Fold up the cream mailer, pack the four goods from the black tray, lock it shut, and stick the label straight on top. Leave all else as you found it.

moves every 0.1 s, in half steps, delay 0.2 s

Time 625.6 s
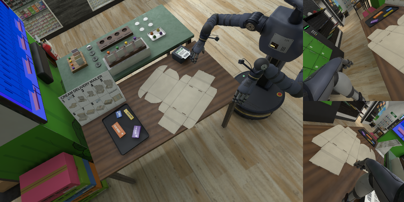C560 R535798502500600500431500428096t515488623i521606624m504606625r487607622l472604602e579784587 L584771395500600500569500572096t515512623i521394624m504394625r487393622l472396602e664769393

hold
R500496500 L500496500
R500488500e500488500 L500488500e500488500
R500474500e500474500 L500476500e500476500
R502464499e500464500 L502464499e500464500
R502454499e497458499 L503454501e500458500
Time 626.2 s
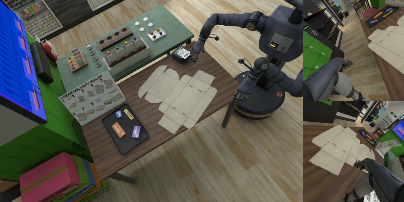C560 R535796502500600500431500428096t515488623i521606624m504606625r487607622l472604602e578783587 L584769395500600500569500572096t515512623i521394624m504394625r487393622l472396602e664768393

R500452500e497456499 L502452499e498454501
R500454500e498456501 L500454500e498456501
R500458500e500458500 L500458500e498458501
R500460500e500460500 L500460500e500460500
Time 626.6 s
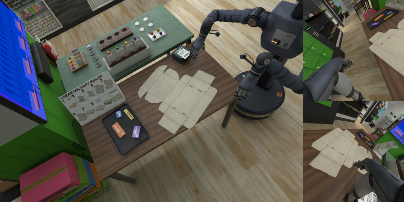C560 R535785502500600500431500428096t515488623i521606624m504606625r487607622l472604602e578771587 L584758395500600500569500572096t515512623i521394624m504394625r487393622l472396602e663757393

R501460502e500460500 L500460500e500460500
R501462502e500462500 L500462500e500462500
R500464500e500464500 L500464500e500464500
R500466500e502466499 L500466500e500466500
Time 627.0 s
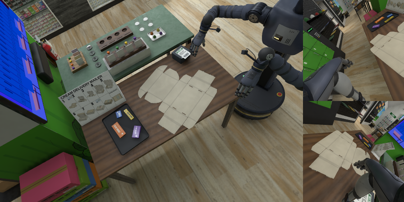C560 R535777503500600500431500428096t515488623i521606624m504606625r487607622l472604602e578765587 L584750395500600500569500572096t515512623i521394624m504394625r487393622l472396602e663750393

R500460500e500460500 L500460500e500460500
R502458499e500460500 L501458502e500458500
R502458499e500460500 L503458501e500460500
R500460500e500460500 L502460499e500460500
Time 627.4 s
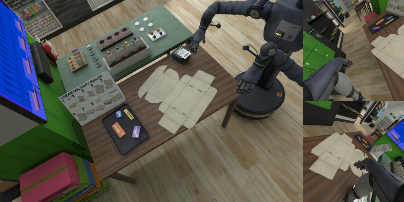C560 R535768502500600500431500428096t515488623i521606624m504606625r487607622l472604602e578756587 L584741395500600500569500572096t515512623i521394624m504394625r487393622l472396602e663742393

R500462500e500460500 L500462500e500460500
R500462500e500460500 L500462500e500460500
R500466500e503464501 L500466500e502464499
R500476500e504472500 L502474499e504472498
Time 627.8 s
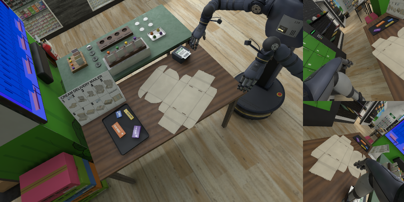C560 R535760502500600500431500428096t515488623i521606624m504606625r487607622l472604602e578747587 L584733395500600500569500572096t515512623i521394624m504394625r487393622l472396602e663733393

R502488499e504488500 L502488499
Re500494500
hold
hold
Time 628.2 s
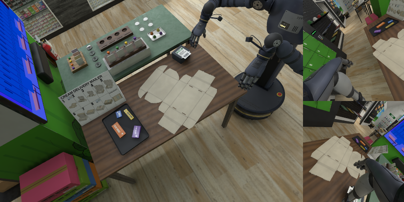C560 R535755502500600500431500428096t515488623i521606624m504606625r487607622l472604602e579742587 L584728395500600500569500572096t515512623i521394624m504394625r487393622l472396602e664727393

hold
hold
B500500503
B500500510
B500500520
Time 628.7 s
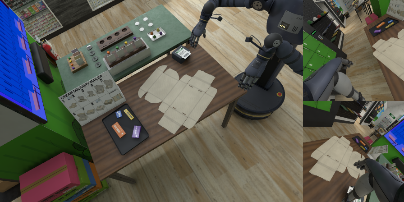C560 R535755502500600500431500428096t515488623i521606624m504606625r487607622l472604602e578741587 L584728395500600500569500572096t515512623i521394624m504394625r487393622l472396602e664727393

B500500529
R503498496 L503500496 B500500537
B500500545
L504500498 B500500553
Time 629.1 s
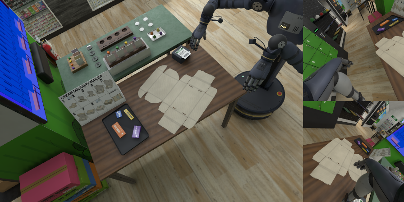C560 R535755494500600500435500424096t515488623i521606624m504606625r487607622l472604602e574741581 L590728390500600500565500576096t515512623i521394624m504394625r487393622l472396602e670727392

R501500497 B500500559
B500500565
B500500570
L502498499 B500500574
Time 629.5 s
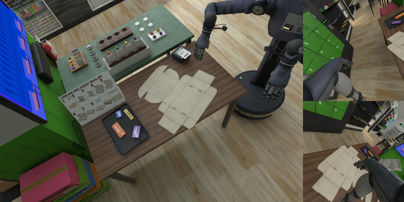C560 R540755466500600500449500414096t515488623i521606624m504606625r487607622l472604602e561741556 L613728374500600500550500586096t515512623i521394624m504394625r487393622l472396602e694727390

B500500577
L503498501 B500500580
L503500501 B500500581
B500500581
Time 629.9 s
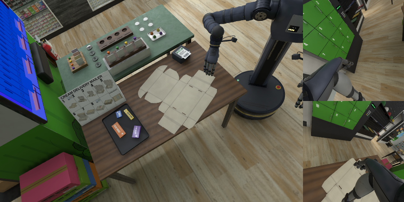C560 R553755434500600500471500404096t515488623i521606624m504606625r487607622l472604602e553741525 L646728360500600500529500596096t515512623i521394624m504394625r487393622l472396602e722727395

B500500579
B500500577
B500500574
B500500570
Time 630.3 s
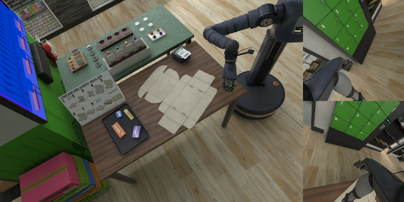C560 R573755406500600500492500400096t515488623i521606624m504606625r487607622l472604602e552741500 L679729354500600500508500600096t515512623i521394624m504394625r487393622l472396602e742727403

B500500565
B500500559
L498498501 B500500552
B500500545
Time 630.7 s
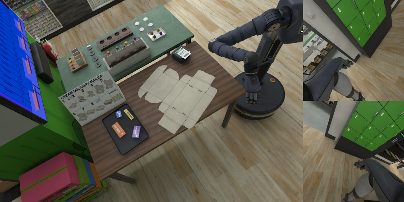C560 R600755382500600500516500401096t515488623i521606624m504606625r487607622l472604602e559741465 L715728357500600500484500599096t515512623i521394624m504394625r487393622l472396602e767727421

B500500537
R498500501 L497500499 B500500528
R496500502 B500500519
B500500510
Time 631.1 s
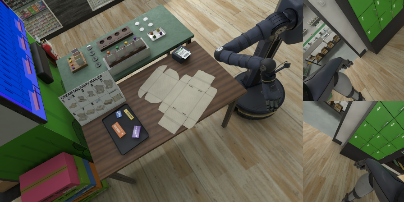C560 R615755372500600500527500404096t515488623i521606624m504606625r487607622l472604602e564741452 L733728361500600500473500596096t515512623i521394624m504394625r487393622l472396602e775727429

L496498500 B501500502
R498500501 B504500496
L500500500 B508500492
B513500488
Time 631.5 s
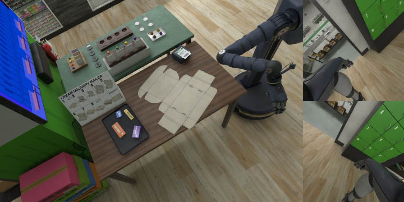C560 R620755370500600500531500405096t515488623i521606624m504606625r487607622l472604602e566741448 L738728362500600500469500595096t515512623i521394624m504394625r487393622l472396602e777727432

B517500484
B521500480
R500500500 L499502498 B525499476
R498500501 L497500499 B529499473
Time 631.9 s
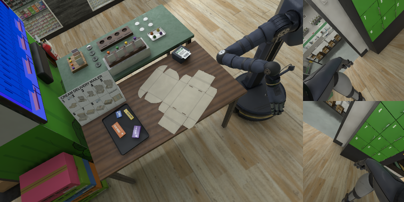C560 R617755367500600500528500404096t515488623i521606624m504606625r487607622l472604602e566741447 L734728356500600500472500596096t515512623i521394624m504394625r487393622l472396602e776727424

B533499471
B538499468
R501500497 B541499464
B544498460
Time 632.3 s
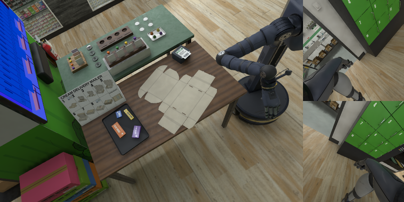C560 R608755361500600500519500402096t515488623i521606624m504606625r487607622l472604602e564742444 L724728338500600500481500598096t515512623i521394624m504394625r487393622l472396602e771727398

B548498456
L496500500 B552498455
B554498453
B557497449
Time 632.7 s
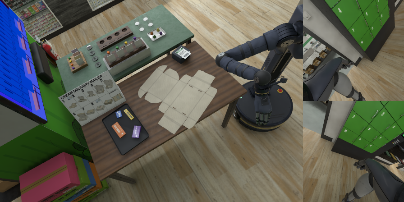C560 R597755353500600500508500400096t515488623i521606624m504606625r487607622l472604602e563742442 L710728319500600500492500600096t515512623i521394624m504394625r487393622l472396602e764727376

B560497446
R496500502 B563497445
B565497443
B566496441
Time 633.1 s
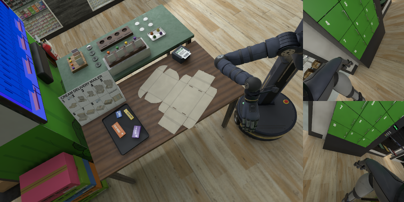C560 R580755345500600500492500400096t515488623i521606624m504606625r487607622l472604602e560742438 L686728293500600500508500600096t515512623i521394624m504394625r487393622l472396602e749727342

B568496439
B570496438
B572496437
B573495436
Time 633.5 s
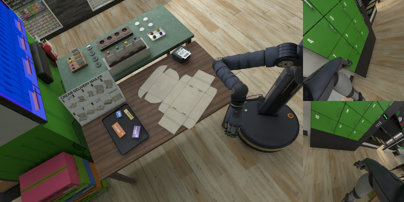C560 R559755339500600500474500403096t515488623i521606624m504606625r487607622l472604602e556742434 L653728268500600500526500597096t515512623i521394624m504394625r487393622l472396602e724727305

B573495435
B574495435
B574495436
B574495435
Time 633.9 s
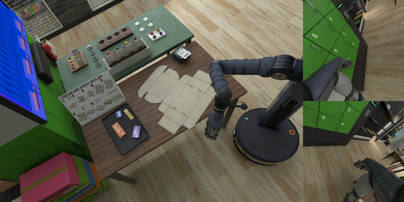C560 R535755337500600500455500411096t515488623i521606624m504606625r487607622l472604602e551742430 L613729248500600500545500590096t515512623i521394624m504394625r487393622l472396602e690727270

B574495435
B574495436
B574495436
B573495437
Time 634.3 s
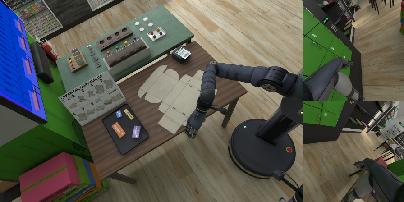C560 R510755339500600500438500422096t515488623i521606624m504606625r487607622l472604602e545742428 L569728237500600500562500579096t515512623i521394624m504394625r487393622l472396602e648727243

B571495438
B569495440
B568496441
B566496443
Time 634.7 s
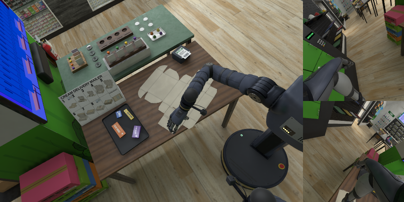C560 R487755347500600500424500435096t515488623i521606624m504606625r487607622l472604602e539742426 L524729235500600500576500565096t515512623i521394624m504394625r487393622l472396602e603727225

B564496444
B562496447
R501500502 B559497450
B556497453
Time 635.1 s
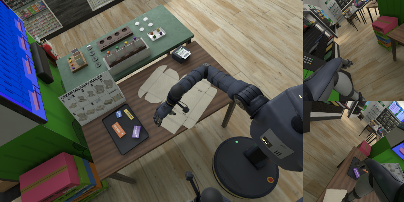C560 R465755359500600500412500453096t515488623i521606624m504606625r487607622l472604602e532742426 L479729242500600500588500548096t515512623i521394624m504394625r487393622l472396602e549727215

B553497455
B551497457
B547498461
R500500500 B544498466
